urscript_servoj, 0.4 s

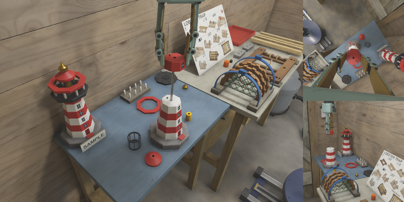R joints -40 42 77 0 61 85, 716 584 352, 0 0 -100, 70 71 0, 61. Torso joints 179. Camera 375 1061 664, 52 -57 -64, -74 -67 0
servoj([-0.7047, 0.7360, 1.3421, -0.0005, 1.0668, 1.4868])
rq_move(167)
set_torso([0.179])

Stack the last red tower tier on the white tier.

servoj([-0.7047, 0.7458, 1.3572, -0.0008, 1.0417, 1.4865])
rq_move(197)
